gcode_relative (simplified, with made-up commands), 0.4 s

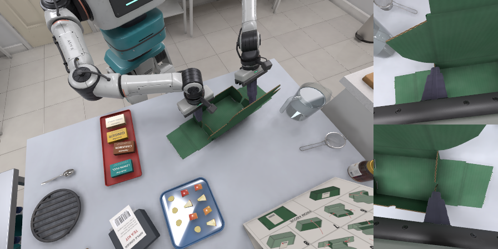R 541 -61 837, 1 13 -99, -18 -97 -13, 0. L 652 160 852, 42 -5 -91, -13 -99 0, 0. Base. Camera 800 -339 1496, -36 29 -88, 68 73 -4

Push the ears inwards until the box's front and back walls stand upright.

T2 G91 G1 X-12.8 Y1.7 Z-10.4
